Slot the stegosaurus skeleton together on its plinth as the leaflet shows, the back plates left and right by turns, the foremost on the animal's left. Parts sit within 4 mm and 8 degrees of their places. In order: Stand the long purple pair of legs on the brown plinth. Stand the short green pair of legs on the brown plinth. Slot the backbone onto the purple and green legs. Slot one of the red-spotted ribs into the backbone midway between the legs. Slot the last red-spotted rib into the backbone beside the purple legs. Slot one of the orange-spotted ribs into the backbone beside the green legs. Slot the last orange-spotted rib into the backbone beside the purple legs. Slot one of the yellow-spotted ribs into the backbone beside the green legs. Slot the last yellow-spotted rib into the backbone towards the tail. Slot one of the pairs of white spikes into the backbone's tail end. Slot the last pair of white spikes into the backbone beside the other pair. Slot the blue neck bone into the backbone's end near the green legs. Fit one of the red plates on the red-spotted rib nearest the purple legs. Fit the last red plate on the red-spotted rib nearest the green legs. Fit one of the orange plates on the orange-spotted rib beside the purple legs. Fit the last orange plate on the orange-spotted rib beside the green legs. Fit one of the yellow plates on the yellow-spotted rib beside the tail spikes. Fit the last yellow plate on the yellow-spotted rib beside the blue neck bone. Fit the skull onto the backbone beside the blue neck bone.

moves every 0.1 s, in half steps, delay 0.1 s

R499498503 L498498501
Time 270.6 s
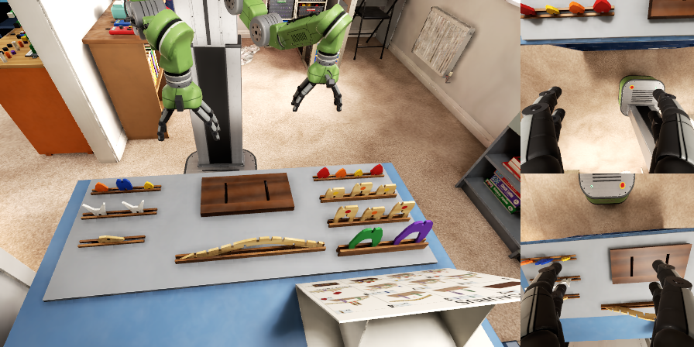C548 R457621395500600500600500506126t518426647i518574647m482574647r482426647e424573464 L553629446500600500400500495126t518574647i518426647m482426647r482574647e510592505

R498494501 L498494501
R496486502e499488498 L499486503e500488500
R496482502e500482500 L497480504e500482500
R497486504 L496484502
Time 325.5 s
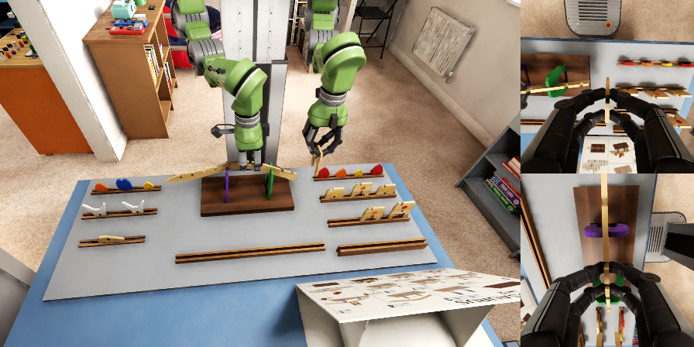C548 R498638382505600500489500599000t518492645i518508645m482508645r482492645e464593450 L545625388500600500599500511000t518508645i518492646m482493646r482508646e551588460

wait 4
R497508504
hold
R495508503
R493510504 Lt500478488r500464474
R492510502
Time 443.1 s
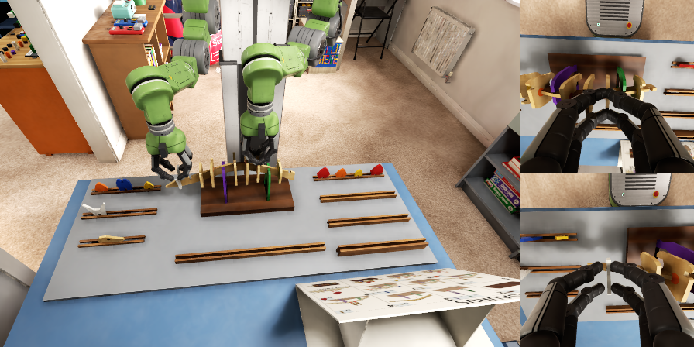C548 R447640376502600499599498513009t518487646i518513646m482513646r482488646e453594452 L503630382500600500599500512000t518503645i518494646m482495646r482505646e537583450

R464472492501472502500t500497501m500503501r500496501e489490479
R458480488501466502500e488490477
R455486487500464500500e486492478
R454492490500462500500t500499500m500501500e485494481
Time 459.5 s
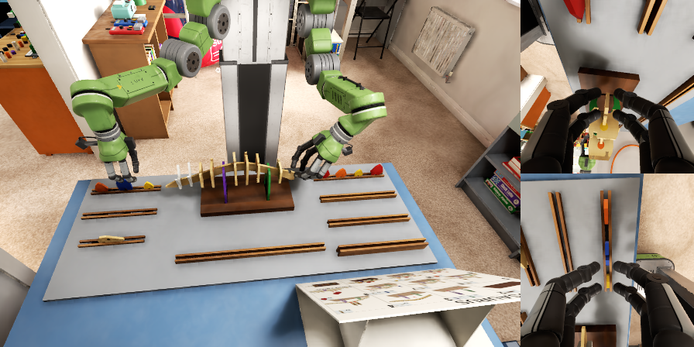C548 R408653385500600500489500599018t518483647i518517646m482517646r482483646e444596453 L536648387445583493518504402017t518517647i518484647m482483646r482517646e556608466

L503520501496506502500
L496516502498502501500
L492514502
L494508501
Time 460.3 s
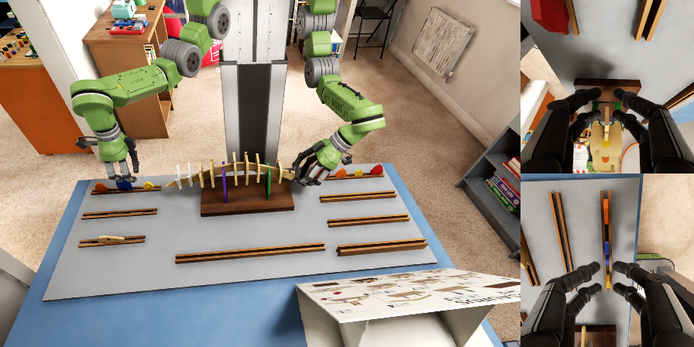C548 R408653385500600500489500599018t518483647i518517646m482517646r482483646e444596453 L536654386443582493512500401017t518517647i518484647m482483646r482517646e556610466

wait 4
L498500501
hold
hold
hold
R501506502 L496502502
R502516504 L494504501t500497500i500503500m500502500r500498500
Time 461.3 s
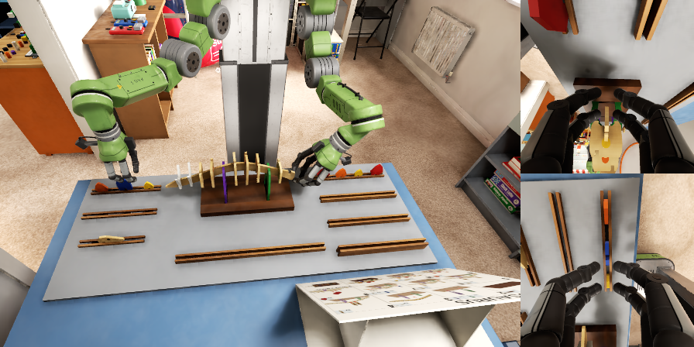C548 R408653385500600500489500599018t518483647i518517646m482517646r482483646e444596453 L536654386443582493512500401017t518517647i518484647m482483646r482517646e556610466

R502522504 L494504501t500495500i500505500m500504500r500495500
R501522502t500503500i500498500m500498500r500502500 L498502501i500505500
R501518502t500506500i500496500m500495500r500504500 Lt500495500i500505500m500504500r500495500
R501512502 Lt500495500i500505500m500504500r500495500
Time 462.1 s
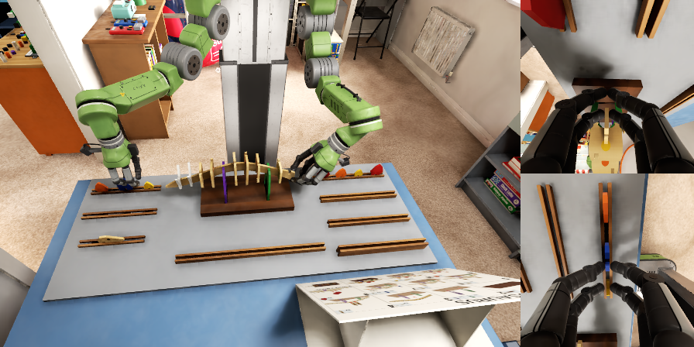C548 R408659385500600500489500599005t518491647i518512646m482511647r482488646e444598453 L535655386443582493512500401000t518507647i518492647m482489647r482509647e556611466

R499498503t500500499i500500499m500495500r500505500 Lt500496497i500507496m500506497r500492496
R499496503i500500499m500496500r500505500 Lt500498498i500505497m500504497r500494497
R501488502t500508497i500491497m500494497r500506497 Lm500504498
R504476500t500518492i500476489m500479488r500520489
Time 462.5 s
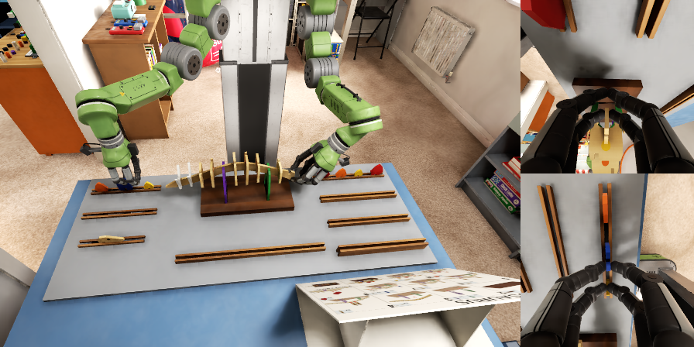C548 R408659385500600500489500599004t518492647i518512647m482506647r482492647e444598453 L535655386443582493512500401000t518506646i518494646m482490646r482509647e556611466

R513462495498504501500t500527485i500464479m500467477r500532478
R528452488498508501500t500528482i500461474m500465474r500535475
R551444476500518500500
R571438463502526499500r500534476
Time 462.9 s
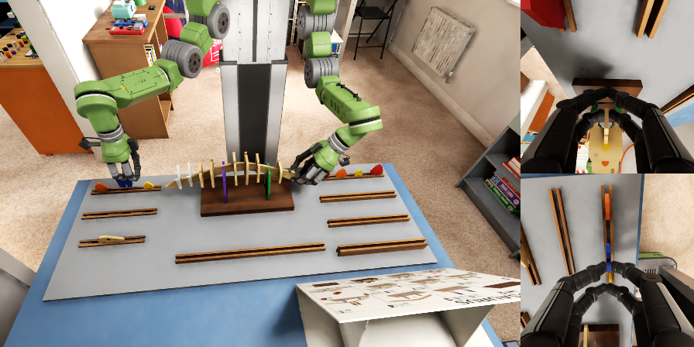C548 R411652383500600499492501600000t518495646i518511646m482504645r482495645e445596453 L535655386443582493512500401000t518507646i518494646m482490646r482509646e556611466

R592434452500532500500t501526483i500461474
R607430449500536500500
R612430451500540500500
R611428454500540500500
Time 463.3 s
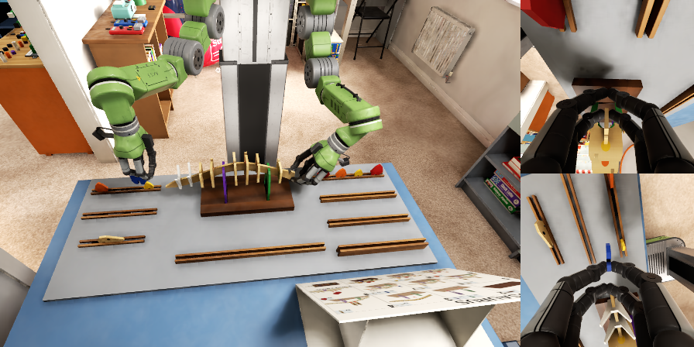C548 R429639374499600500514500599000t518495646i518511646m482504645r482495645e448592448 L535655386443582493512500401000t518507646i518494646m482490646r482509646e556611466

R611432458499540498500
R612436464499540498500
R610444472499540498500
R609450480500540500500
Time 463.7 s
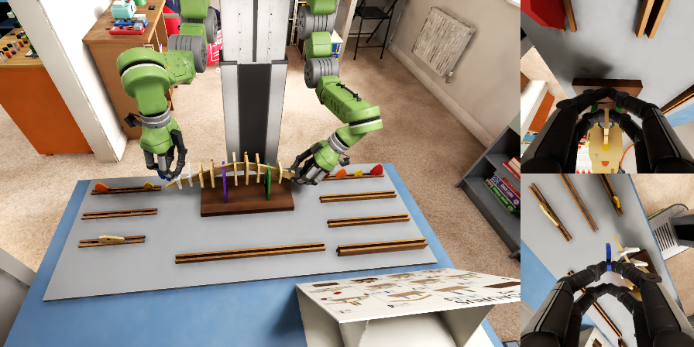C548 R452626365499600500542501591000t519495646i518511646m482504645r482495645e454586439 L535655386443582493512500401000t518507646i518494646m482490646r482509646e556611466

R608458487500540500500
R607464494499540498500
R606472504497540499500e540480486
R605478511497540499500e541480492 Li500503498
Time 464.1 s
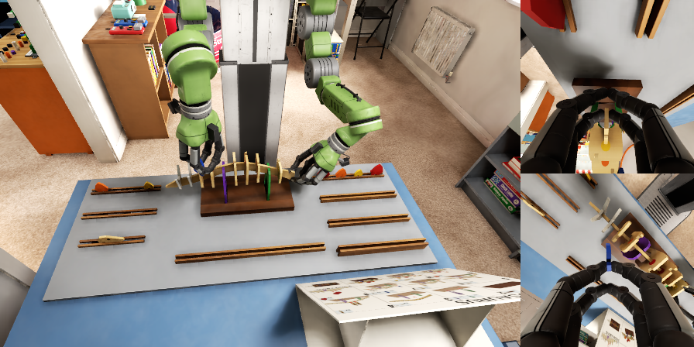C548 R474617362498600500566501575000t519495646i518511646m482504645r482495645e462581433 L535655386443582493512500401000t518507646i518494646m482490646r482509646e556611466

R604486518499540498500e541486497
R606498526499540498500e540494499
R604508532499540498500e541500506
R600516536499540498500e539504509
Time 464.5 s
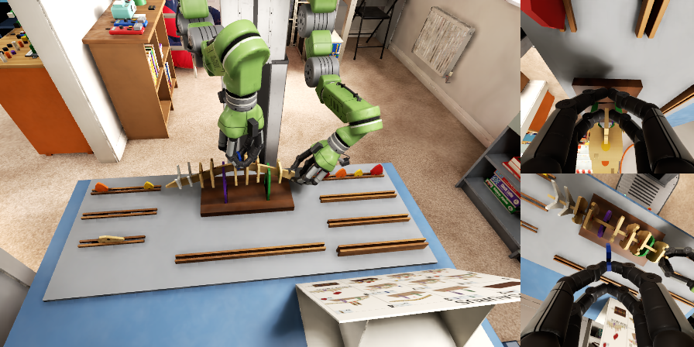C548 R496614365498600500585502553000t519495646i518511646m482504645r482495645e470578432 L535655386443582493512500401000t518506646i518493646m482490646r482509646e556610466

R600526541499540498500e538510512
R597534544499538498500e538514512
R587544543500534500500e533518512
R570548536500530500500
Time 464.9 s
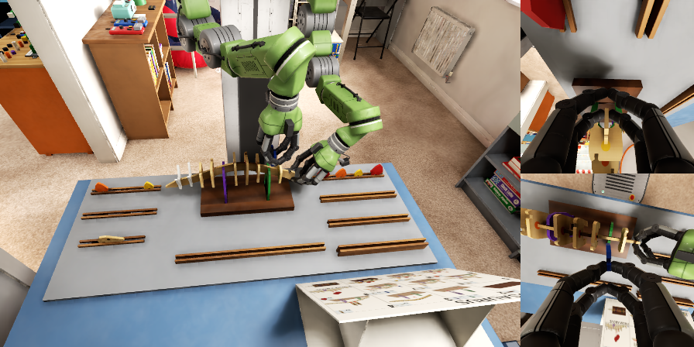C548 R517619373497600500596503528000t519495646i518511646m482504645r482495645e478579435 L535655386443582493512500401000t518506646i518493646m482490646r482509646e556610466

R550548526499522498500
R530544518499514498500
R512536510499506498500
R502524504
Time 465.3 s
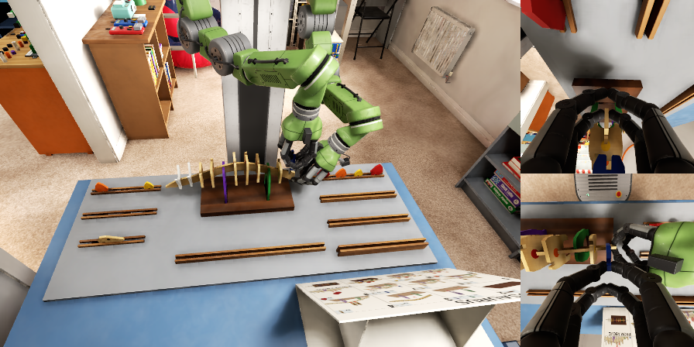C548 R529629378497600500599503512000t519495646i518511646m482504645r482495645e483585436 L535655386443582493512500401000t518506646i518493646m482490646r482509646e556610466

R498512501t499526484i501461473
hold
hold
hold
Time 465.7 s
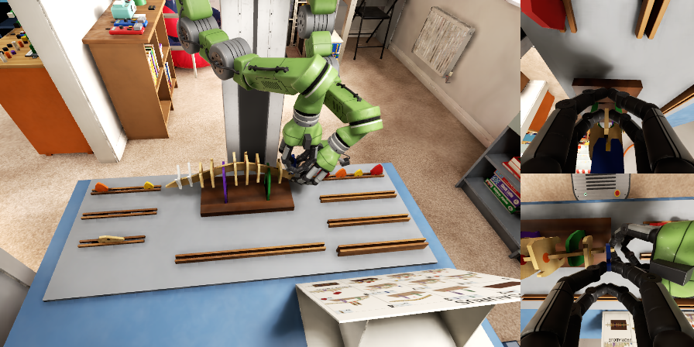C548 R529633378497600500599503511000t518495646i518510646m482504645r482495645e483588437 L535655386443582493512500401000t518506646i518493646m482490646r482509646e556610466

hold
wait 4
R497498504
hold
hold
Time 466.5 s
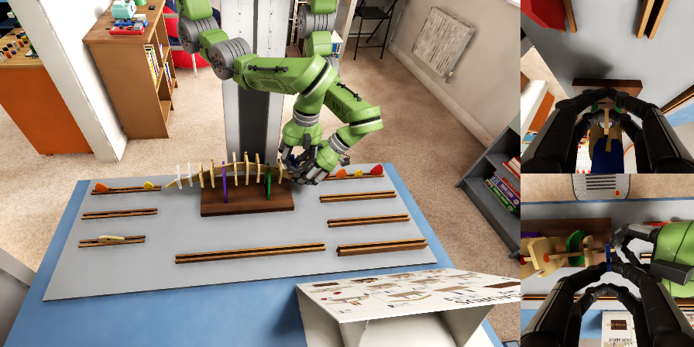C548 R529633379498600500599502511000t518495646i518510646m482504645r482495645e483588437 L535655386443582493512500401000t518506646i518493646m482490646r482509646e556610466

hold
hold
Li500504499
R496500502
hold
hold
R499498503
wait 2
R496500502504502503500
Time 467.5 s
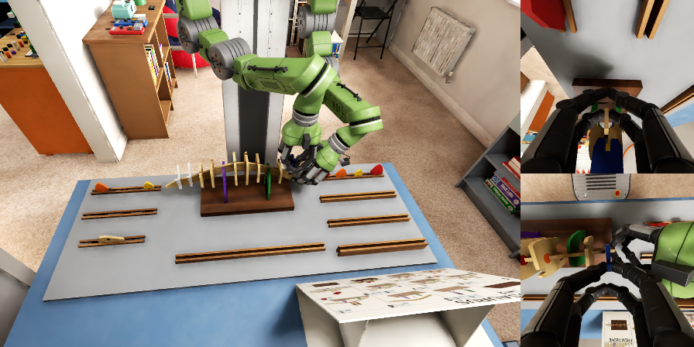C548 R529633379498600500599502511000t518495646i518510646m482504645r482495645e483588437 L535655386443582493512500401000t518507646i518494646m482490646r482509646e556610466

R495502503506504503500
R495502503506504503500 Li500504498
R497504504
R499506503
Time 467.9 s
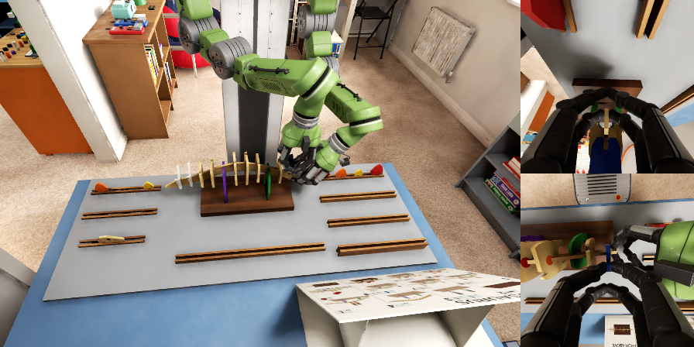C548 R528634379495600504599504509000t518495646i518510646m482504645r482495645e483587436 L535655386443582493512500401000t518507646i518494646m482490646r482509646e556610466

R499512503
R499514503
R499514503
R497514504e496502502 L498498501
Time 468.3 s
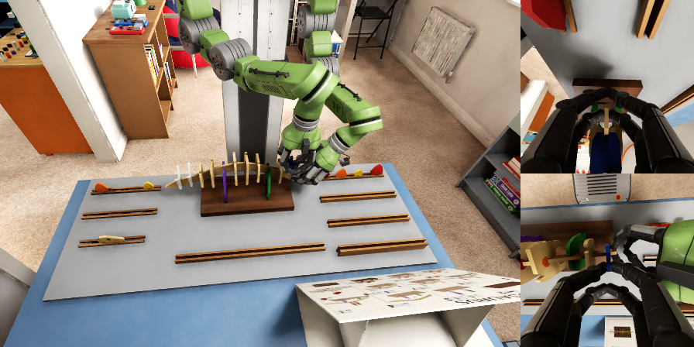C548 R528636379495600504599504509000t518495646i518510646m482504645r482495645e484588436 L535655386443582493512500401000t518507646i518494646m482490646r482509646e556610466

R496512502
R497510504
R497512504
R499514503
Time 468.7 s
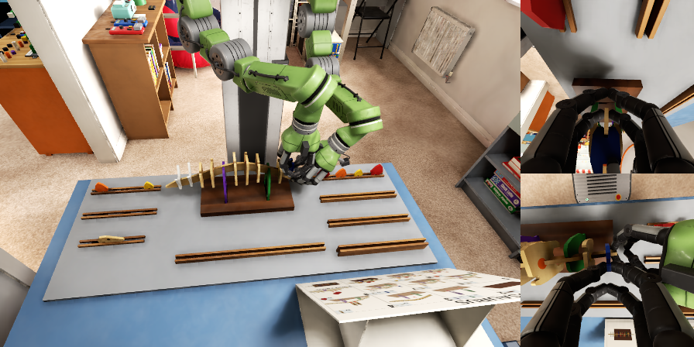C548 R528637379495600504599504509000t518495646i518510646m482504645r482495645e483588436 L535655386443582493512500401000t518507646i518494646m482490647r482509646e556610466

R498516501
hold
hold
hold
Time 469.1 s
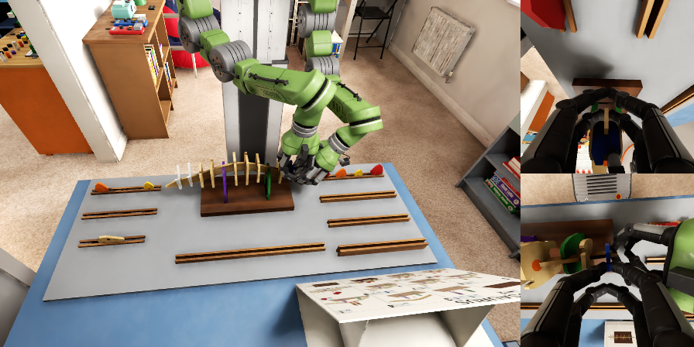C548 R528639379495600504599504509000t518495646i518510646m482504645r482495645e483589436 L535655386443582493512500401000t518507646i518494646m482490647r482509646e556610466

R497502504 Lt500498499
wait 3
R499500503t501514493i500478489m500481490r500519490
R499498503t499500500i500499500m500499500r500501500
Rt500499500i500501500m500501500r500499500
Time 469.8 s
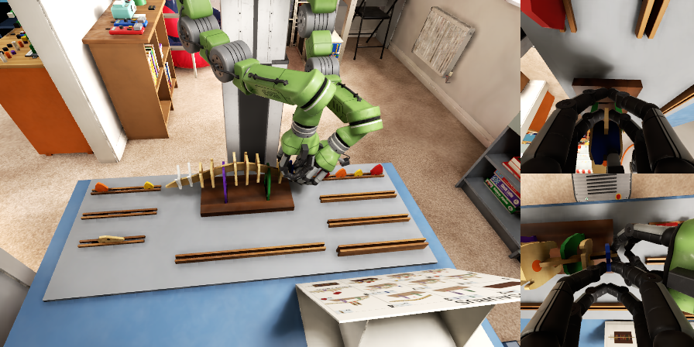C548 R528639379495600504599504509000t518495647i518511646m482504645r482494645e483589436 L535655386443582493512500401000t518507646i518494646m482490647r482509646e556610466

Rt500499500i500501500m500501500r500499500
R498496501t500499499i500501499m500501499r500499499
R499492503t500498499i500502499m500502499r500498499
R498484505499500498500t500493499i500505500m500505500r500496500
R499480512500500496500t501502500i500498500m500499501r500501501 Li500503498
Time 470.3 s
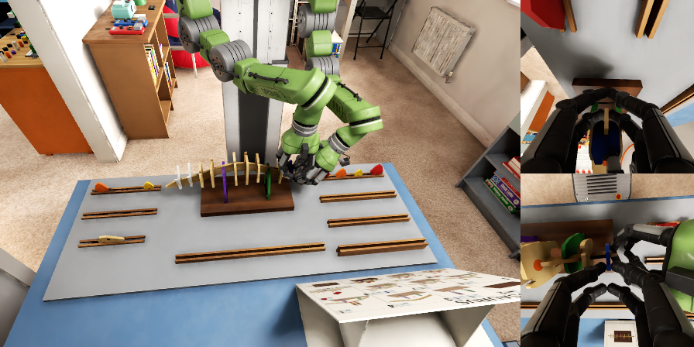C548 R528638379495600504599504509006t517491646i518514646m482507645r482491645e483589436 L535655386443582493512500401000t518507646i518494646m482490647r482509646e556610466

R500480513499500494500i500496500
R500484513500500496500t501504501
R500490509501500497500t500504500i500495500m500496500r500505500
Rt500503500i500496500
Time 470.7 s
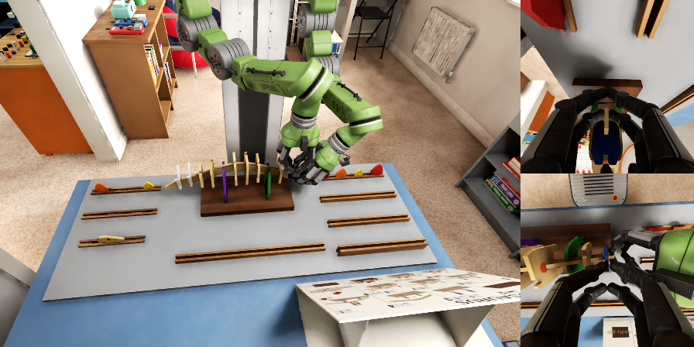C548 R529635381499600503600501509002t518493647i518511646m482507647r482492647e482588438 L535655386443582493512500401000t518506646i518493646m482490647r482509646e556610466

R498502501i500496500
R498504501i500495500
R496504502i500498499m500497498
R495504503t500512494i500484492m500482491r500518491
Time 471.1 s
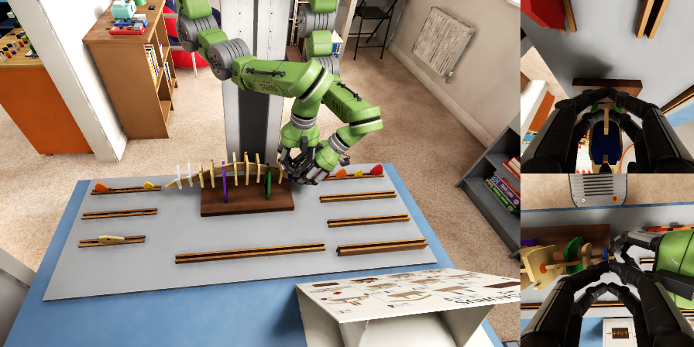C548 R529636381499600504600501509000t518495647i518508647m482507647r482493647e482588438 L535655386443582493512500401000t518506646i518493646m482490647r482509646e556610466

R495506503t500507497i500492496m500490496r500510496
R495506503t500504498i500496498m500493497r500507497
R496506502r500506497 Li500504499
R497508504t500511495i500485493m500483492r500517492
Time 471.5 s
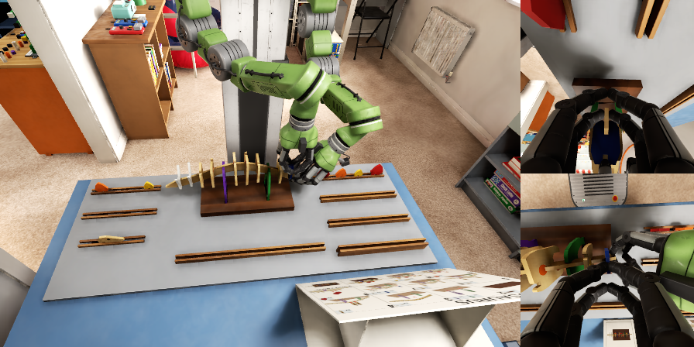C548 R528637381499600504600501509000t518496646i518508646m482506647r482494647e481589438 L535655386443582493512500401000t518506646i518493646m482490647r482509646e556610466

R497510504t500518490i500474486m500472484r500528484
R496510502t500524484i500466477m500464475r500536475
Rt500526483i500463475m500462472r500538472
R498504501i500464475
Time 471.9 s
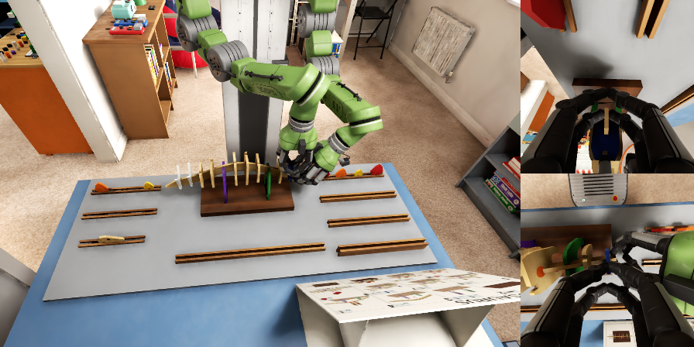C548 R528638381499600504600501510000t518498646i518507646m482504646r482495647e481590438 L535655386443582493512500401000t518507646i518494646m482490647r482509646e556610466

hold
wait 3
R497504504
R496506502
R496506502
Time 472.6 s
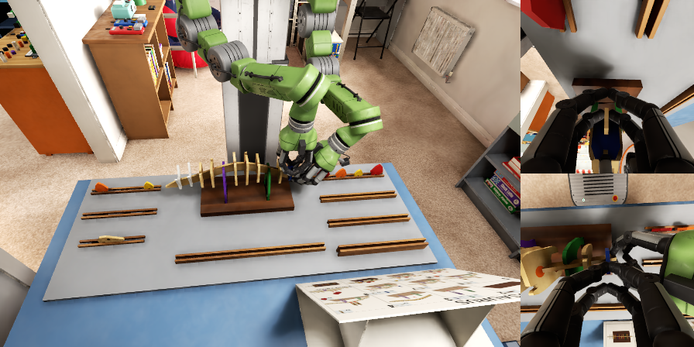C548 R528638381499600504600501510000t518498645i518507646m482504646r482495647e481590438 L535655386443582493512500401000t518507646i518494646m482490647r482509646e556610466

R496506502
hold
hold
hold
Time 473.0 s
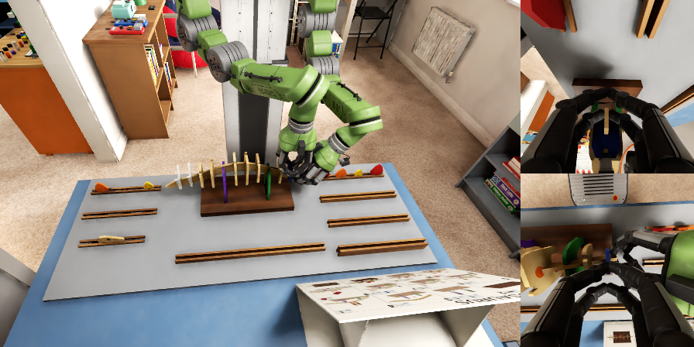C548 R528639381499600504600500510000t518498645i518507646m482504646r482495647e481591438 L535655386443582493512500401000t518507646i518494646m482490647r482509646e556610466

hold
R497498504t500522486i500467479m500467476r500534476 Lt500499499i500502498m500504498r500496498
R497490504t500508494i500483490m500483489r500517489 Lt500504500i500497500m500499499r500501499
R494482501500502500500t500492500i500502499m500504498r500496498 Lt500509501i500491501m500495500r500506500
R486474498500504500500t500486501i500510501m500512500r500488500 Lt500510501i500489501m500494500r500508500
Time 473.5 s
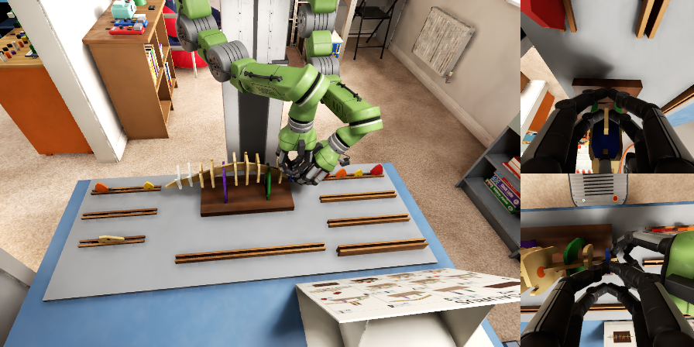C548 R528638381499600504600501509000t518497646i518507646m482505646r482495646e481590438 L535655386443582493512500401000t518507646i518493646m482489646r482509646e556610466

R468466494498510501500 L499498503i500492501m500494501r500507501
R448462491498516501500m500509502 L499496503t500503500i500496500m500497500
R428460483500522500500 L504492503
R413460480500526500500 L506486503
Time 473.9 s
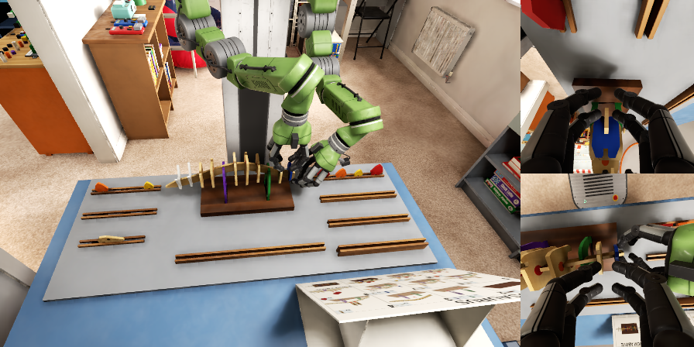C548 R522632380499600503600501503016t518484646i518516646m482515646r482484646e478587439 L535655386443582493512500401018t518517647i518483647m482484647r482516647e556610466

R401466479499530503500 L511480503
R397472479499530503500 L515476503
R397480479499530503500 L511484503502498499500
R398488481499532503500 L505494502504496500500
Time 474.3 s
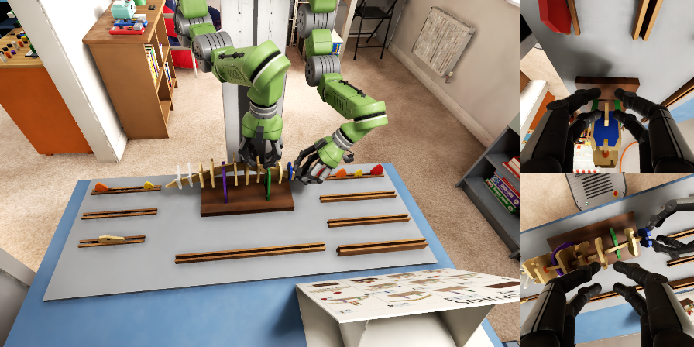C548 R503625375500600503599501483017t518483647i518517647m482516647r482483647e470584440 L538652387443582493512500401018t518517647i518483647m482483646r482517647e556609466

R397498484499532503500 L502500504506492499500
R398506485498532501500 L505498504510484497500
R398512490498530501500e467502506 L506498508516478496500e500512500
R397516493499530503500e469502505 L508498507518474495500e499512498
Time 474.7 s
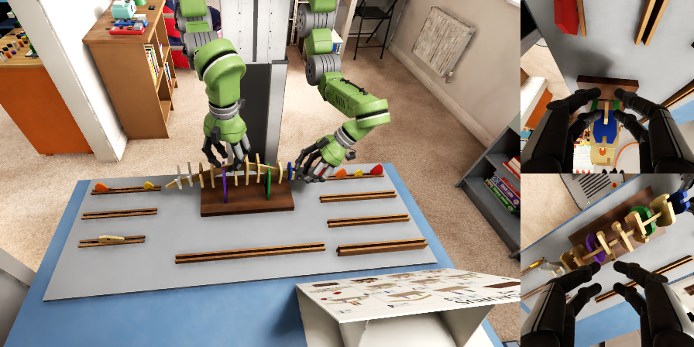C548 R482624371500600502592501461017t518483647i518517647m482516647r482483647e463585441 L539651387444583493518504402018t518517647i518483647m482483646r482517647e557608466

R396518495499532503500e470510502 L508500507520470494500
R397520497499532503500 L509500509521468496500
R397526501498532501500 L509500509521468496500
R396526504498530501500 L511500508520468494500
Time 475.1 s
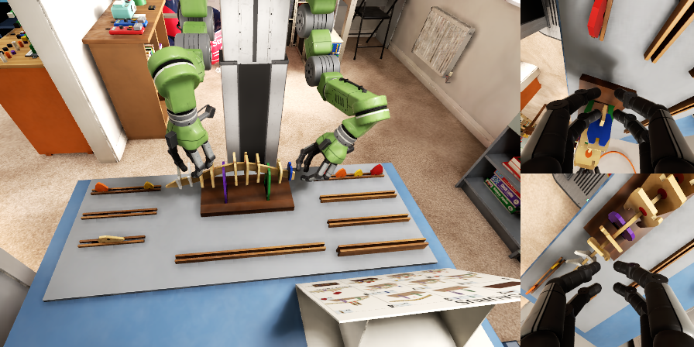C548 R460628369500600502581501441017t518483647i518517647m482516647r482483647e456587442 L541651388448585494538517409018t518517647i518483647m482483646r482517647e556609467

R395528507499530503500 L511500508520468494500
R396528509499532503500 L509498509518468495500
R396530511499532503500 L509498509518468495500
R397530515498530501500 L508500507518468495500
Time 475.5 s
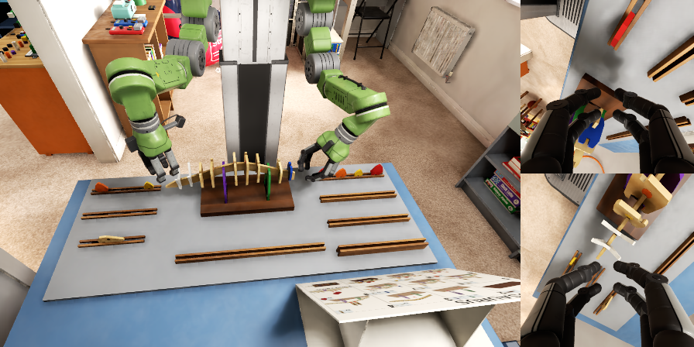C548 R439634370500600501566501425017t518483647i518517647m482516647r482483647e450591443 L543651390453588494559527423018t518517647i518483647m482483646r482517647e556607468

R396528518498530501500 L510500506517468493500
R396528520498532501500 L511500508517466493500
R395528523499532503500e467510497 L511498508517466493500
R394530526499530503500e465508498 L509498509518466495500
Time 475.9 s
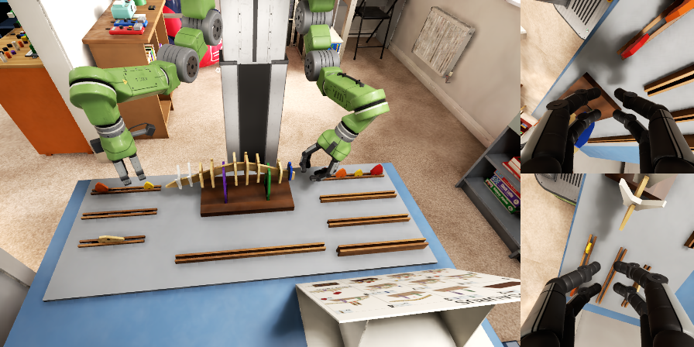C548 R417640373501600501548500412017t518483647i518517647m482516647r482483647e443596442 L545651391458590495576532443018t518517647i518483647m482483646r482517647e556605469

R395528527499530503500 L509498509515466494500
R397528527498530501500 L509498509515466494500
R403526526498530501500 L511496508515466494500
R414528524498526501500 L511496508513466495500
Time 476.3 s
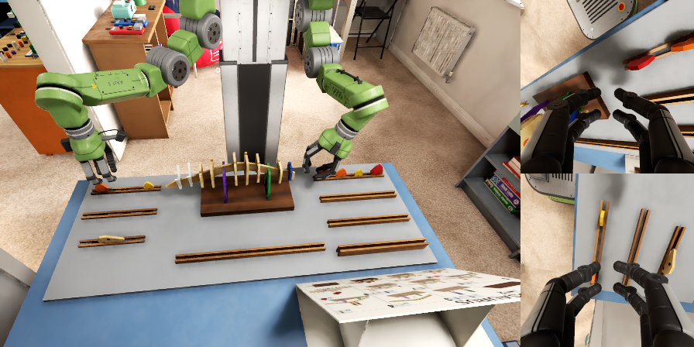C548 R395646378500600500527500404017t518483647i518517647m482516647r482483647e435598442 L547651392462593495588534468018t518517647i518483647m482483646r482517647e555603470

R436528520499520503500 L511498508512466494500
R457526513499514503500 L511498508512468494500
R480514508 L507498505509480495500
R494504505
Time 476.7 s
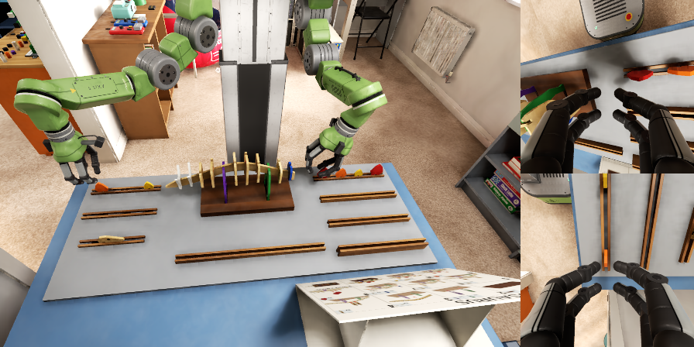C548 R380653382500600500511500401017t518483647i518517647m482516647r482483647e429600441 L550651394468595496595532496018t518517647i518483647m482483646r482517647e555601471

hold
R503498501500500500500 L504500503
hold
R501498502
